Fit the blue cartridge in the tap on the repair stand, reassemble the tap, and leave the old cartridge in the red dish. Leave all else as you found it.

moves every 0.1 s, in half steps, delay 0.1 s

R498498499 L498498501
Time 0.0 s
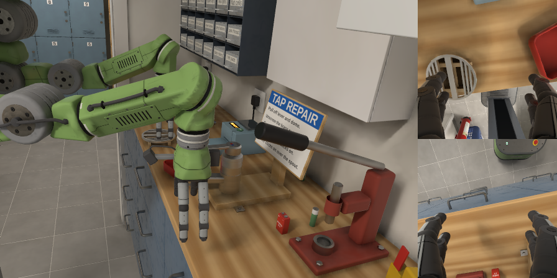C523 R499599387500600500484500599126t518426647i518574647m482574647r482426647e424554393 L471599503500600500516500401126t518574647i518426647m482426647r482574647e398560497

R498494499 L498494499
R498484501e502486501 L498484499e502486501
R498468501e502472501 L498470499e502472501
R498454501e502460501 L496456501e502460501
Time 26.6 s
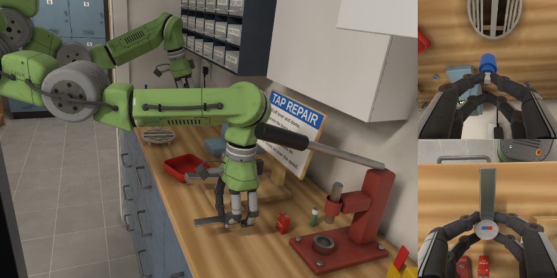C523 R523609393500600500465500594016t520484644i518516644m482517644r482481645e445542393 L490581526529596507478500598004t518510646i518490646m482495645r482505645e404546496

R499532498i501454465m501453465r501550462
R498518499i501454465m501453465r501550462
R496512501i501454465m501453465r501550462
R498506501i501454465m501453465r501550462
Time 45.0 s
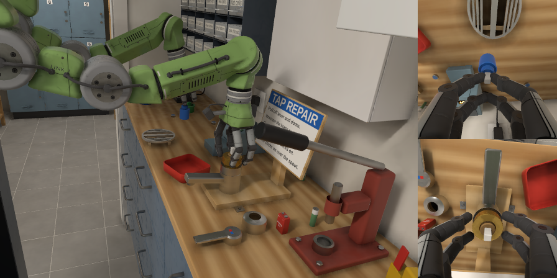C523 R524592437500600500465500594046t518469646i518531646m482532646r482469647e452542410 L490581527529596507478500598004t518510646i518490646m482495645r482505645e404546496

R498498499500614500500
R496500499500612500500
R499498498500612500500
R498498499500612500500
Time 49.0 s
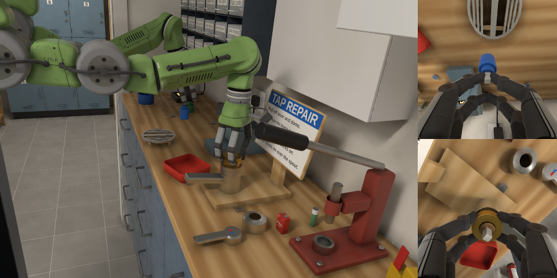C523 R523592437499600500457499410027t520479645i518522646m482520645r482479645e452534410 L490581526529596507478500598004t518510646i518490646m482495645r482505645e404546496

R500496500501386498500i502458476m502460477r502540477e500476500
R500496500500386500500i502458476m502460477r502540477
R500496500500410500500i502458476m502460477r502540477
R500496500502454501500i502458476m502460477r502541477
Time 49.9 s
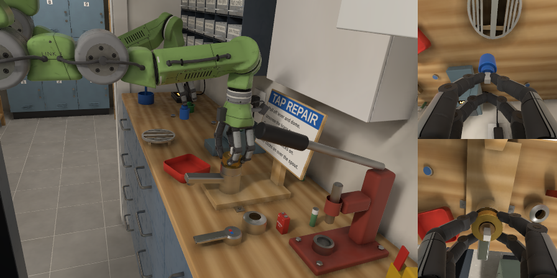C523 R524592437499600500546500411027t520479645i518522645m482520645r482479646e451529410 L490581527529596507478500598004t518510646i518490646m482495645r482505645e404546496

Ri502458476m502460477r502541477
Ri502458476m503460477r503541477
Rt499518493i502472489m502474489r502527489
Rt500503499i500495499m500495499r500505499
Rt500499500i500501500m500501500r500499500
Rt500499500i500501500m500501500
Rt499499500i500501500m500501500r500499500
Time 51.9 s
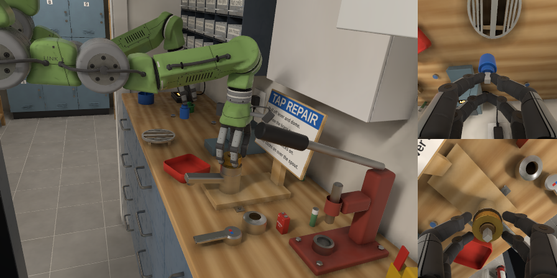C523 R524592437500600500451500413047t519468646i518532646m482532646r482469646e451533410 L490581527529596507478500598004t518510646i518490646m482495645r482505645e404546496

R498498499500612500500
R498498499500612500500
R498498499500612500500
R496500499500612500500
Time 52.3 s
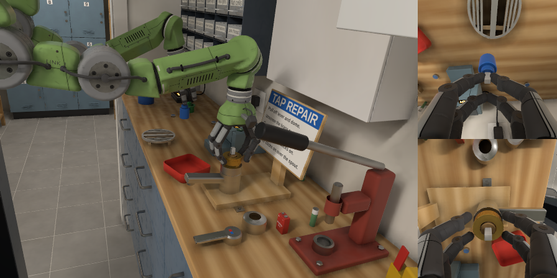C523 R524591438500600500401500485047t519468646i518532646m482532646r482469646e452538410 L490581527529596507478500598004t518510646i518490646m482495645r482505645e404546496

R497500497500614500500
R499498498500614500500
R499498498500612500500
R498498499500612500500
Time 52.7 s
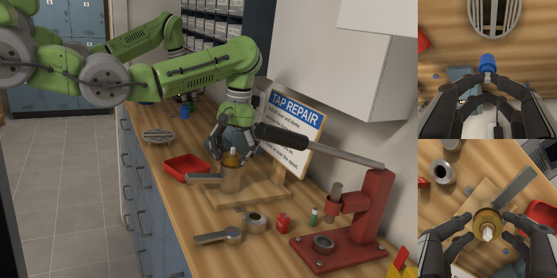C523 R524591437500600500422500562047t519468646i518532646m482532646r482469646e452541411 L490581527529596507478500598004t518510646i518490646m482495645r482505645e404546496

R498498499500614500500
R498498499500614500500
R496500499500612500500e504504501
R496498499500612500500
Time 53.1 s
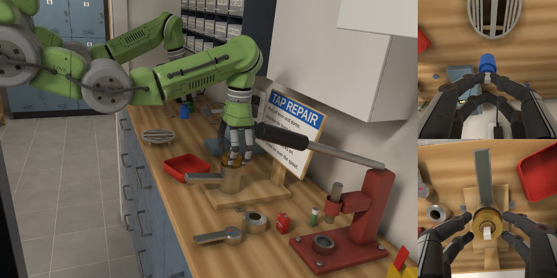C523 R524591438500600500491500600047t519468646i518532646m482532646r482469646e453544411 L490581527529596507478500598004t518510646i518490646m482495645r482505645e404546496

R497498497500614500500
R499498498500614500500
R499500498500612500500
R498498499500612500500
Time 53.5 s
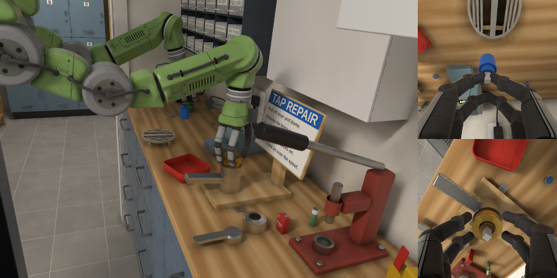C523 R524591437500600500567500575047t519468646i518532646m482532646r482469646e453546411 L490581527529596507478500598004t518510646i518490646m482495645r482505645e404546496

R498498499501596498500
R498498499501554498500
R497498497500518500500
hold
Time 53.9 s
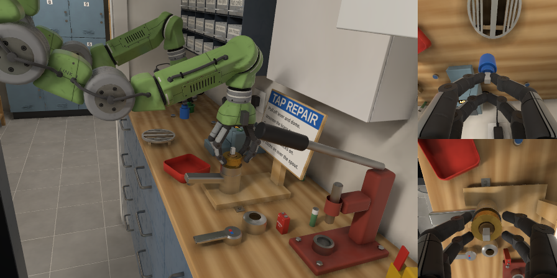C523 R524591438500600500596500529047t519468646i518532646m482532646r482469646e453547411 L490581527529596507478500598004t518510646i518490646m482495645r482505645e404546496

hold
R498500499t500504500i500496500m500496500r500504500
Rt500510500i500490500m500490500r500510500
Rt500507498i500489498m500489498r500511498
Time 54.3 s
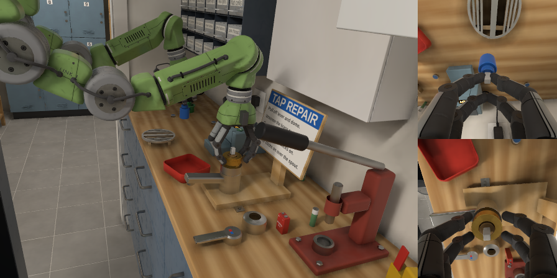C523 R524591437500600500596500529043t519471646i518530646m482530646r482471646e454547411 L490581527529596507478500598004t518510646i518490646m482495645r482505645e404546496

Rt500501500i500500501m500500501r500501500
Rt500501500i500499500m500499500r500502500
Rt500518494i500475491m500476491r500526491
Rt500533484i500455475m500455475r500546475
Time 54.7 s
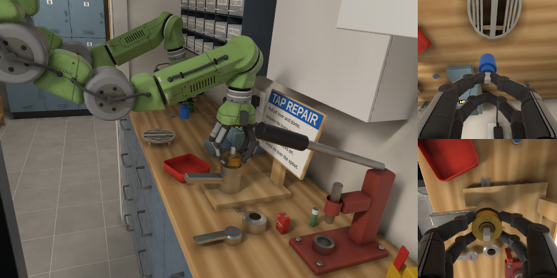C523 R524592437500600500596500529031t519477646i518523646m482523646r482476646e454547411 L490581527529596507478500598004t518510646i518490646m482495645r482505645e404546496

Rt500540476i500447462m500448463r500554461
R498496499500484500500t499538478i500449464m500450465r500552463
R498496499500442500500t498537479i500450465m500451466r500551464
R498496499502404501500t498536480i500450466m500452467r500550465
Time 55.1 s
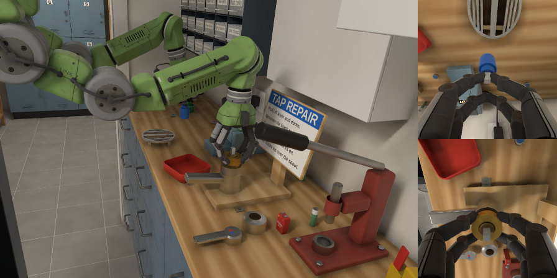C523 R524592437500600500589501545027t520479645i518522645m482520645r482478646e453547411 L490581527529596507478500598004t518510646i518490646m482495645r482505645e404546496

R498496499502388499500t498535480i500451467m500453468r500550466
R498496499501388498500
R498496499500388500500t498535481m500453469r500549467
R498496499500386500500
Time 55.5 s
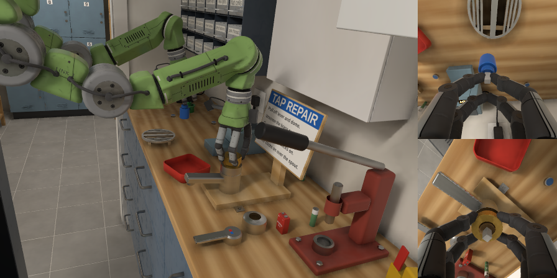C523 R524592437500600500539500592027t520479645i518522645m482521645r482478646e453546411 L490581527529596507478500598004t518510646i518490646m482495645r482505645e404546496

R498496499500386500500
R498496499500386500500
R498496499500388500500e500478500
R498496499501388498500
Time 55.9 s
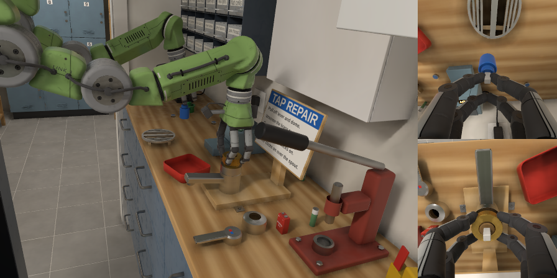C523 R524592438500600500459500591027t520479645i518522645m482521645r482478645e453543411 L490581527529596507478500598004t518510646i518490646m482495645r482505645e404546496

R498496499501388498500
R499496498500386500500
R499496498500386500500
R498496499500386500500
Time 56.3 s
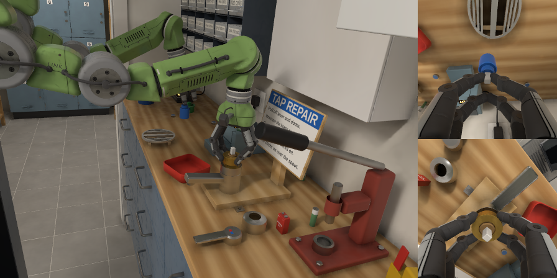C523 R524592438500600500403500523027t520479645i518522645m482521645r482478645e452539410 L490581527529596507478500598004t518510646i518490646m482495645r482505645e404546496

R498496499501388498500 Lt500477488i500531482
R498496499501388498500
R499496498500386500500t498534481i501452468
R500496500500386500500
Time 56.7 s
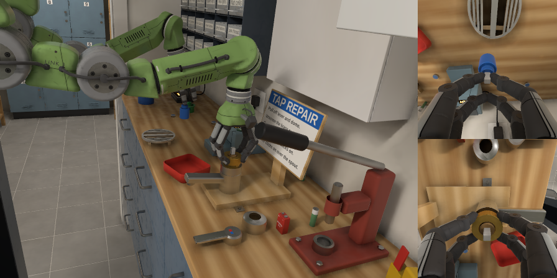C523 R524592437500600501411500454027t520479645i518522645m482521645r482478645e451537410 L490581526529596507478500598004t518509646i518490647m482495645r482505645e404546496

R500496500500386500500
R498496499501386498500t499535481i501451467m501452468r501549467
R498496499501386498500e500476500
R500496500500388500500
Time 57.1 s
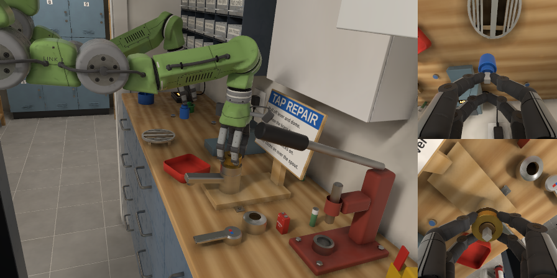C523 R524592437500600500473500404027t519479645i518522645m482521645r482478645e451533410 L490581527529596507478500598004t518509646i518490647m482495645r482505645e404546496

R500496500500388500500
R500496500500404500500i501451467m501453469r501549467
R500496500501444498500
hold
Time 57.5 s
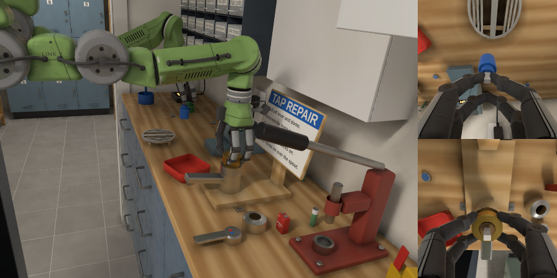C523 R524591437500600500543500410027t520479645i518522645m482521645r482478645e451529410 L490581527529596507478500598004t518509646i518490647m482495645r482505645e404546496

Rt498534482i501451468m501453470r501549468
hold
R498498499500500500500 L498494499
hold
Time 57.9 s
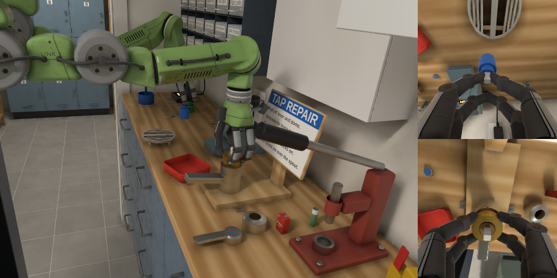C523 R524591437500600500546500411027t519479645i518522645m482521645r482478645e451529410 L490580526529596507478500598004t518509646i518490647m482495645r482505645e404546496

hold
hold
R498498499500500500500 L498492499
hold
Ri501452468m501453470r501549468 L498496499m500526483r500474483
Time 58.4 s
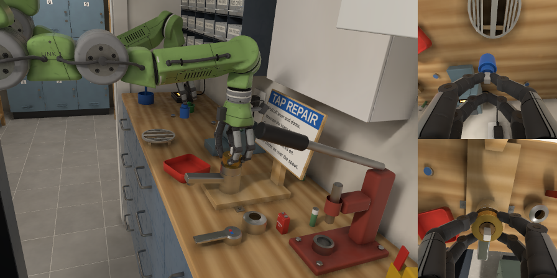C523 R524591437500600500546500411027t519479645i518522645m482521645r482478645e451529410 L490579527529596507478500598004t518509646i518490647m482495645r482505645e404545496

Ri501452468m501453470r501549468 Lm500525483r500475483
Rt499528487i501459477m501460478r501542477 Lm500526483r500474483
Rt499511496i501482494m501483494r501518494 Lm500525483r500475483
Rt500499500i500500501m500500501r500500501 Li500532481m500526483r500474483
Rt500499500i500501500m500501500r500499500
Rt500499500i500501500m500501500r500499500
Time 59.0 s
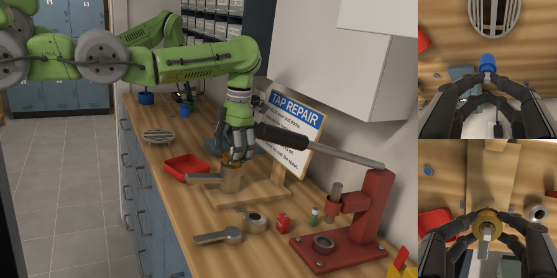C523 R524591437500600500546500411030t519477645i518523646m482522646r482476646e451529410 L490579527529596507478500598004t518509646i518490647m482495645r482505645e404546496

Rt500499499i500501499m500501499r500499499
Rt500495500i500505500m500505500r500496500
Rt499492501i500507500m500507500r500494500
Rt499494501m500507500r500494500
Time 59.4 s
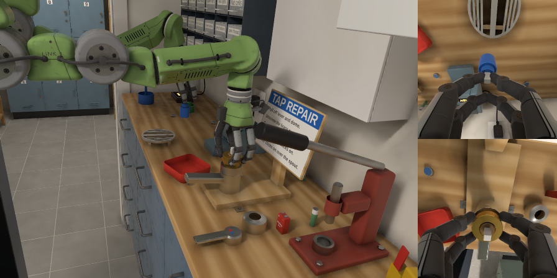C523 R524591437500600500546500411038t520473645i518527646m482527646r482473646e451529410 L490580527529596507478500598004t518509646i518490647m482495645r482505645e404546496

Ri500503500m500504500r500497500
R497498497500506500500
R499496498500542500500
R498498499500584500500t500500501m500500501
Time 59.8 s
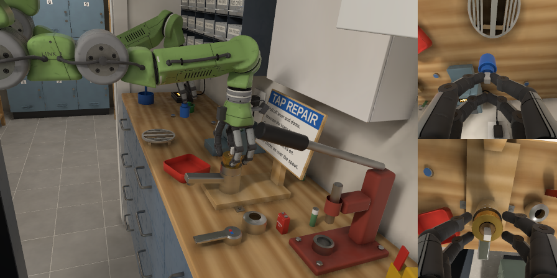C523 R524591437500600500536500407047t519469646i518531646m482532646r482469646e451529410 L490579527529596507478500598004t518509646i518490647m482495645r482505645e404546496

R498498499500608500500
R498500499501614498500
R498498499501614498500
R498498499500612500500
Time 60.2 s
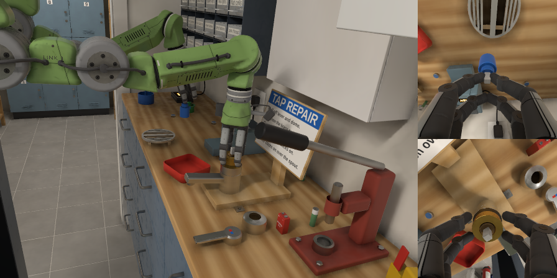C523 R524591437500600500459500409047t519469647i518531646m482532647r482469646e451533410 L490580527529596507478500598004t518509646i518490647m482495645r482505645e404546496

R499498498500612500500
R499498498500614500500
R498498499500614500500
R498498499500612500500
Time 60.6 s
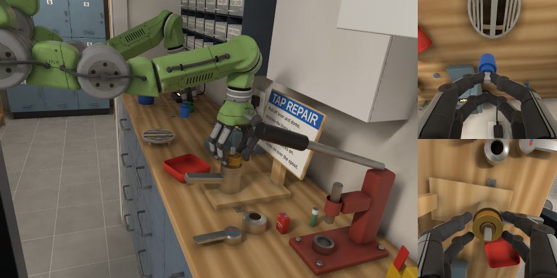C523 R524591437500600500405500468047t519469647i518531646m482532647r482469646e452537410 L490580527529596507478500598004t518509646i518490647m482495645r482505645e404546496

R496500499500612500500
R496500499500612500500
R498498499500614500500
R498498499500614500500
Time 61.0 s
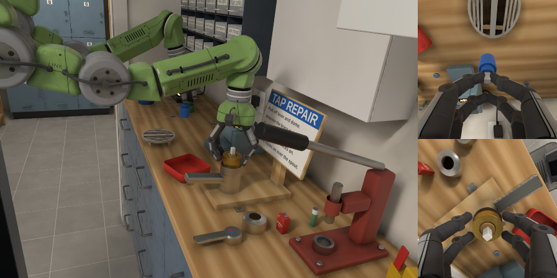C523 R524591438500600500407500537047t519469647i518531646m482532647r482469646e452539410 L490580527529596507478500598004t518509646i518490647m482495645r482505645e404546496

R499498498500612500500
R499500498502612501500e504506501
R499498498500612500500
R496500499500614500500
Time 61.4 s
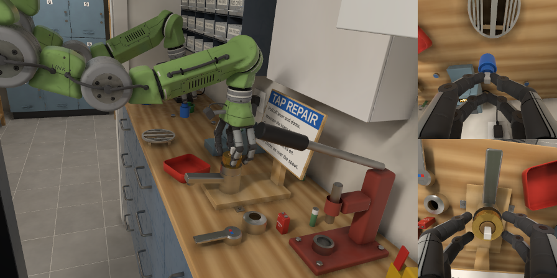C523 R524591437500600500463500593047t519469647i518531646m482532647r482469646e453542411 L490580527529596507478500598004t518509646i518490647m482495645r482505645e404546496

R496498499500614500500
R498498499500612500500
R499498498500612500500
R498500499500612500500
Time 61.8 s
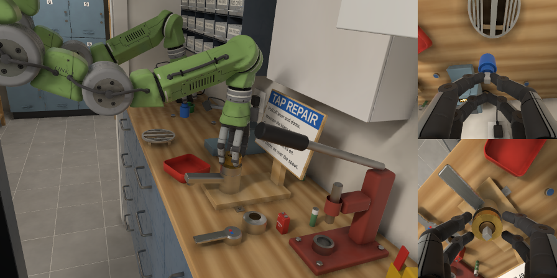C523 R524591438500600500552500586047t519469647i518531646m482532647r482469646e453545411 L490579527529596507478500598004t518509646i518490647m482495645r482505645e404546496

R499498498500614500500
R498498499500608500500
R496498499500572500500
R496498499500530500500
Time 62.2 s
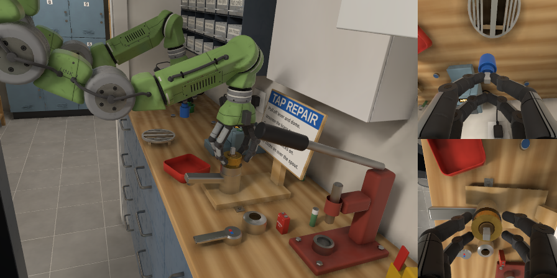C523 R524591438500600500594500535047t519469647i518531646m482532647r482469646e454547411 L490580527529596507478500598004t518509646i518490647m482495645r482505645e404546496

hold
hold
Rt500503500i500498501m500497500r500502501
Rt500506500i500493501m500492500r500507501
Ri500490500m500494500r500510500
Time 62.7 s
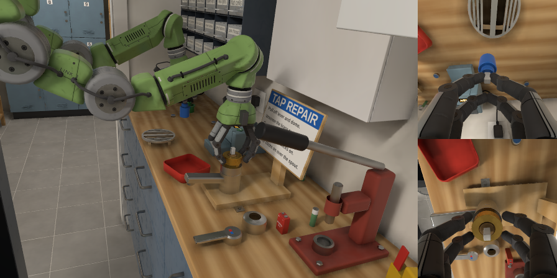C523 R524591438500600500596500529042t519471647i518529647m482529647r482471647e454547411 L490580527529596507478500598004t518509646i518490647m482495645r482505645e404546496

Rt500506500i500494500m500494500r500506500
Rt500502499i500499499m500498499r500502499
Rt500513495i500482493m500481493r500519493
Rt500526489i500464482m500463482r500537482
Rt500536481i500451469m500450468r500549468
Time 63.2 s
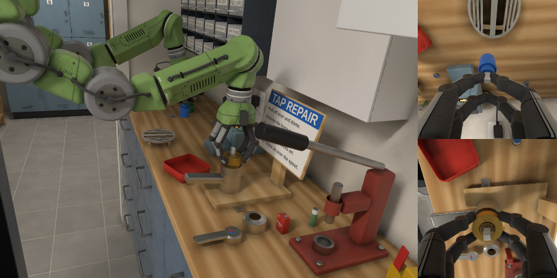C523 R524591437500600500596501529031t519476646i518523646m482524646r482476646e454547411 L490580527529596507478500598004t518509646i518490647m482495645r482505645e404546496

R499496498501496498500t499535480i500452468m500450467r500549467
R499494498501460498500t498533482i500454470m500452469r500549468
R496492499500416500500t498530484i500456473m500455472r500546471
R499492498500392500500
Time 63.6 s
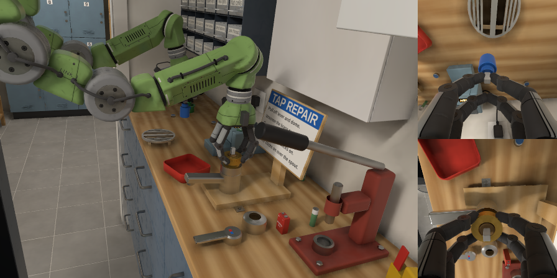C523 R524592438500600500592500539024t520480645i518520645m482521645r482478645e453547411 L490580527529596507478500598004t518509646i518490647m482495645r482505645e404546496

R499490498500388500500t498529485i500457474m500456473r500545473
R499490498501386498500t497528486i500458475m500457475r500544474
R499488498501388498500t497527486i500459476m500458475r500543475
R499488498500388500500t497527487i501460477m501459476
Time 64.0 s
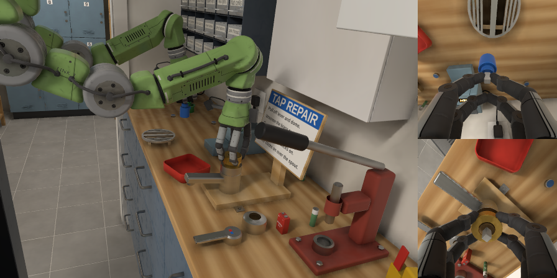C523 R524591438500600500527500596025t520480645i518521645m482521645r482478646e452545411 L490580527529596507478500598004t518509646i518490647m482495645r482505645e404546496

R499488498500388500500i501460477r501542476e502472501
R499486498500386500500i501460477r501542476
R499486498501386498500
R501486498501386498500
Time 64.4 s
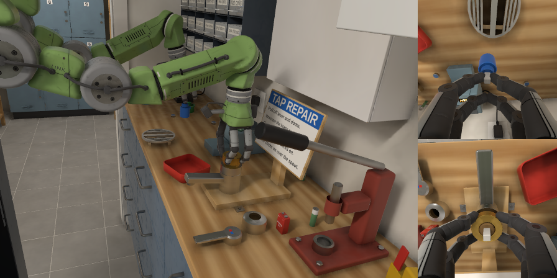C523 R524591438500600500458500591025t520480645i518521645m482522645r482478646e452542411 L490580527529596507478500598004t518509646i518490647m482495645r482505645e404546496

R501486498501386498500t498526487i501460478m501459477r501542477
R501486498501388498500
R501488498500388500500
R501488498500388500500i501461478m501459477r501541477
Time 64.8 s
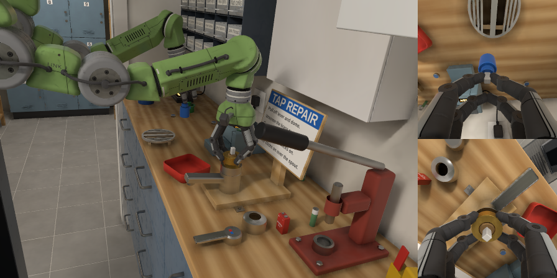C523 R524591437500600500402500522025t520480645i518521645m482522646r482478646e451538410 L490580527529596507478500598004t518509646i518490647m482495645r482505645e404546496

R501488498501386498500t498526488i501461478m501460477r501541477
R500488500501386498500i501461478m501460477r501541477
R500488500501386498500t498525488i501461478m501460477r501541477
R500488500501386498500i501461479m501460478r501540478
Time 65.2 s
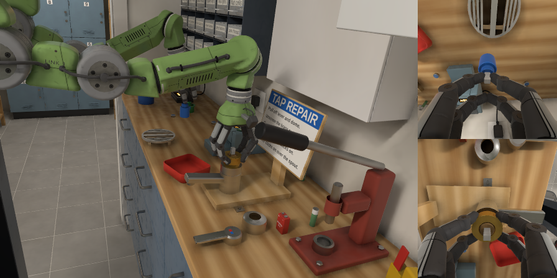C523 R524591437500600500418500443025t520480645i518521645m482522646r482478646e451535410 L490580527529596507478500598004t518509646i518490647m482495645r482505645e404546496

R500488500501388498500i501462479m501460478r501540478
R500488500501388498500i502462479m501460478r501540478
R500488500501386498500i502462479m502460478r502540478
R500488500501386498500i502462479m502460478r502540478e504470501
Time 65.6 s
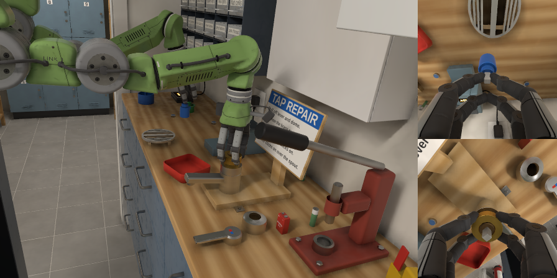C523 R524591437500600500474500403025t520480645i518521645m482522646r482478646e451532410 L490580527529596507478500598004t518509646i518490647m482495645r482505645e404546496

R498488499501392498500i502462479m502460478r502540478
R496498499500428500500i502462479m502460478r502540478
R496504499499470502500i502461479m502460478r502541478
Ri502461478m502460477r502541477
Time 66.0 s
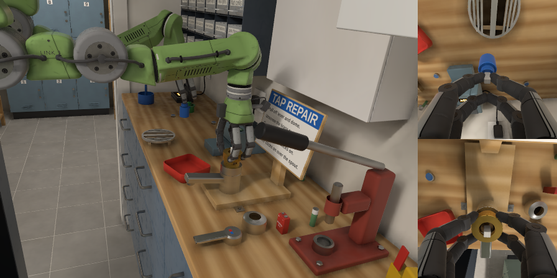C523 R524590437500600501543500410025t520480645i518521645m482522646r482478646e451528410 L490579527529596507478500598004t518509646i518490647m482495645r482505645e404546496

R496500499500500500500i502461478m502460477r502541477
R496498499t497525488i502462479m502460478r502541478
R496498499500502500500i502461478m502460477r502541477
R498488499500514500500i502461478m502460477r502541477
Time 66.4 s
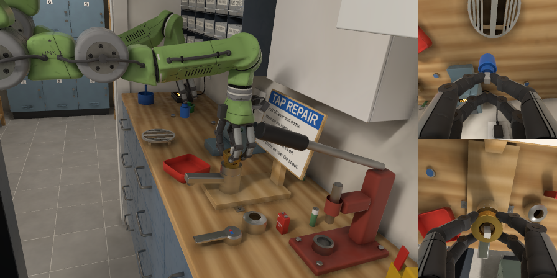C523 R524590438500600500546500411025t520480645i518521645m482522646r482478646e451528410 L490580527529596507478500598004t518509646i518490647m482495645r482505645e404546496

R499474498500530500500i502461478m502460477r502541477
R499452498500538500500i502461478m502460477r502541477
R497438497500540500500i502461478m502460477r502541477
R493432494500540500500i502461478m502460477r502541477
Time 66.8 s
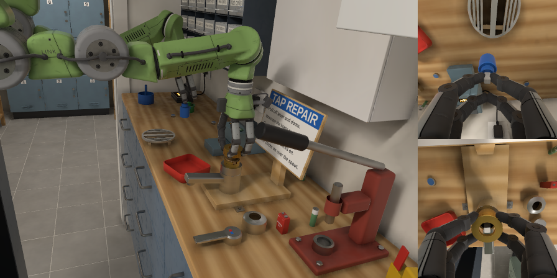C523 R524583437500600500526500403025t520480645i518521645m482522646r482478646e451525410 L490580527529596507478500598004t518509646i518490647m482495645r482505645e404546496

R489438487500540500500i502461478m502460477r502541477
R480458467500538500500i502461478m502460477r502541477
R469484449500538500500i503461478m502460477r502541477
R460504437499538502500i503461478m503460477r503541477
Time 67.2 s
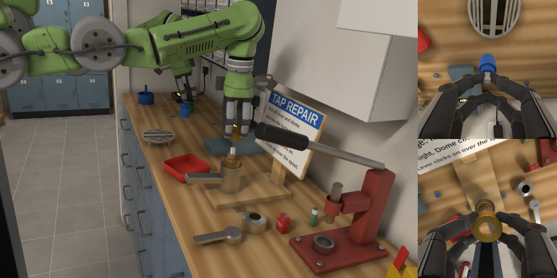C523 R521573433501600501498501400025t520480645i518521645m482522646r482478646e447523407 L490580527529596506478500598004t518509646i518490647m482495645r482505645e404546496

R458518430499538502500i503461478m503460477r503541477
R458542428499540502500i503461478m503460477r503541477
R460566430499540502500i503461478m503460477r503541477
R462584437500538500500i503461478m503460477r503541477
